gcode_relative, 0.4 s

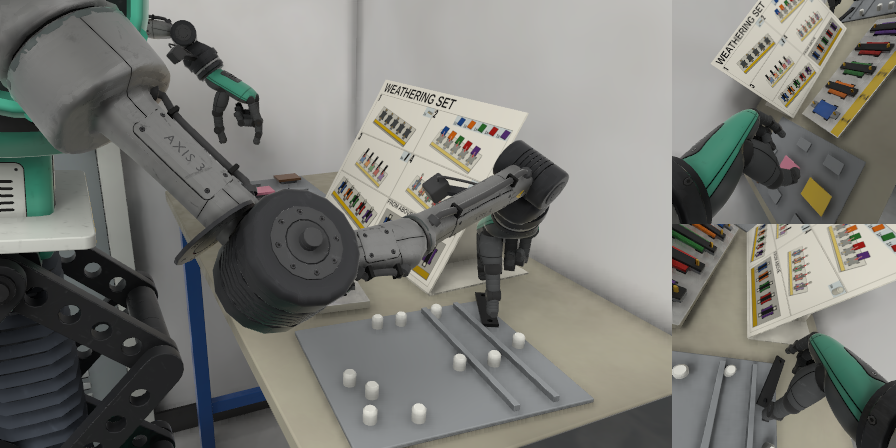R 561 -185 41, 0 0 -100, 51 86 0, 66, tips 15 -9 124, 15 100 126, 7 44 74, -10 41 66, -21 39 60. L 371 386 155, 0 0 -100, -86 50 0, 35, tips 15 -12 124, 15 -81 126, 7 -43 74, -10 -40 66, -21 -39 60. Base. Camera 65 -768 413, 39 85 -35, 91 -41 0

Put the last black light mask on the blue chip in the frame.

T1 G91 G1 X2.0 Y3.2 Z-0.3 A0.0 B0.1 C-14.5 S43.3
T1 M100 (thumb) 0.2 18.9 -9.0
T1 M100 (index) 0.0 -12.1 -0.6
T2 G91 G1 X0.0 Y0.0 Z0.0 A0.0 B0.0 C0.0 S35.4
